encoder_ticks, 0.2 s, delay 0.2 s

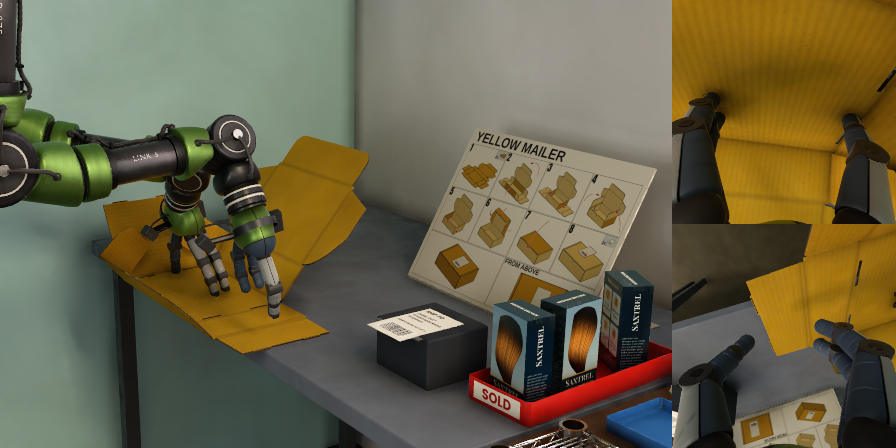R joints -2 -14 107 -30 -89 -76, 413 -240 879, 22 17 -96, 11 97 20, 66, tips 0 -42 145, 12 41 147, -12 41 147. L joints -34 5 76 -36 -99 -47, 451 66 817, 19 0 -98, -8 100 -2, 126, tips 0 76 145, 12 -75 146, -12 -74 146. Torso joints 755. Base. Camera -318 -1533 1398, 54 80 -27, 83 -56 0
2021,1892,3269,1706,1038,1178,66,0,-42,145,12,41,147,-12,41,147,1662,2106,2913,1637,921,1511,126,0,76,145,12,-75,146,-12,-74,146,755,0,0,2048

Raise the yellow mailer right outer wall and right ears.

1991,1680,3374,1672,1183,1254,66,0,-42,145,12,41,147,-12,40,147,1658,2110,2890,1631,926,1523,119,0,69,148,12,-57,152,-12,-74,146,755,0,0,2048
